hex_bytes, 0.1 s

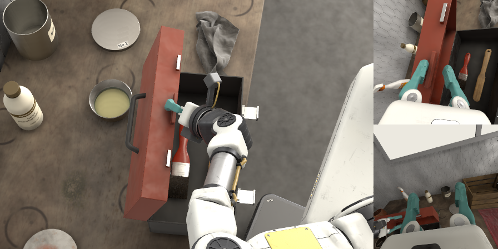R 120 876 744, -99 7 13, 12 -3 99, 72. L -7 1112 490, -51 65 56, 76 65 -7, 29. Camera 1445, 1 93 38, 100 -1 0

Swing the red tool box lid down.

7FF8018068008008000008368E97B287885584A97E
